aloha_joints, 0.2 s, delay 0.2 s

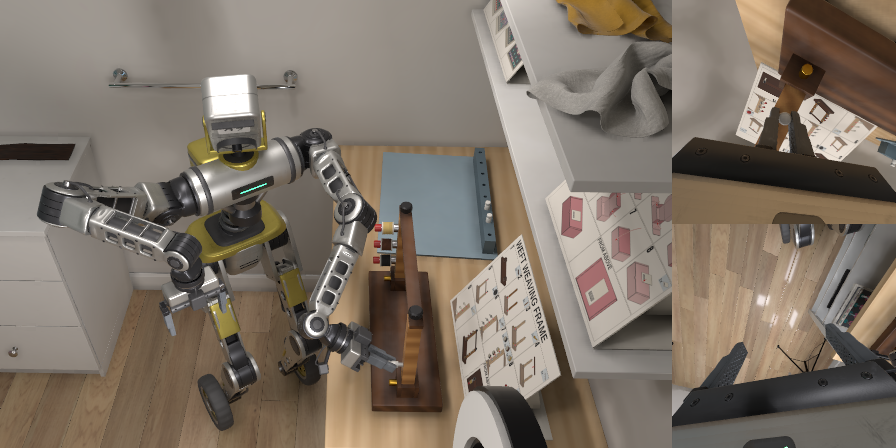R joints -24 129 35 112 -55 81 -140, 376 -275 272, 0 0 -100, 0 100 0, 110. L joints 93 -8 -123 56 -124 91 -44, 621 83 130, 59 65 -49, -80 53 -26, 15. Torso joints 386. Base. Camera 1340 -509 1437, -62 38 -68, 53 85 0
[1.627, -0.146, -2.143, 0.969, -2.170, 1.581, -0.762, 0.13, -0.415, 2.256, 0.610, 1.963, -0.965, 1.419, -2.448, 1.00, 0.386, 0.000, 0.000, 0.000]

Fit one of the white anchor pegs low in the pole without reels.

[1.627, -0.132, -2.147, 0.961, -2.173, 1.564, -0.772, 0.00, -0.415, 2.256, 0.611, 1.963, -0.965, 1.419, -2.448, 1.00, 0.386, 0.000, 0.000, 0.000]
